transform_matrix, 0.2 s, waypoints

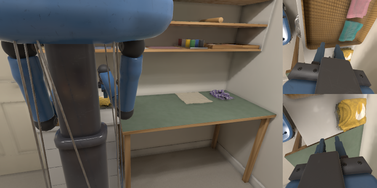R 485 -84 186, 41 0 -91, 91 -1 41, 31. L 469 147 186, 41 0 -91, 91 -2 41, 31. Base. Camera -644 -99 620, 91 -21 -36, -21 -98 2
right matrix: 0.015 0.913 0.407 0.485 1.000 -0.014 -0.004 -0.084 0.002 0.407 -0.913 0.186; gripper: 0.031
left matrix: 0.016 0.913 0.409 0.469 1.000 -0.016 -0.004 0.147 0.003 0.409 -0.913 0.186; gripper: 0.031
base: 0.000 0.000 0.000

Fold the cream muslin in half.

right matrix: 0.014 0.913 0.407 0.485 1.000 -0.014 -0.004 -0.084 0.002 0.407 -0.914 0.186
left matrix: 0.016 0.913 0.408 0.469 1.000 -0.015 -0.006 0.147 0.000 0.408 -0.913 0.186
base: 0.000 -0.008 -0.002
